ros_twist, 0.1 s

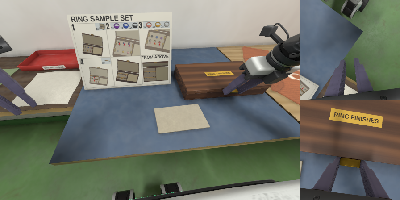R 431 -385 59, 31 -1 -95, -2 -100 0, 50. L 354 278 162, 0 0 -100, -67 74 0, 20. Base. Head -7 49. Camera 147 -9 375, 65 -8 -75, -12 -99 0

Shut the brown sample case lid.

right_twist: {linear: {x: 0.000, y: 0.000, z: 0.000}, angular: {x: 0.00, y: 0.00, z: 0.00}}
right_gripper: {position: 0.068}
left_twist: {linear: {x: 0.000, y: 0.000, z: 0.000}, angular: {x: 0.00, y: 0.00, z: 0.00}}
left_gripper: {position: 0.020}
cmd_vel: {linear: {x: 0.000, y: 0.000}, angular: {z: 0.00}}
head: {pan: 0.00, tilt: 0.00}
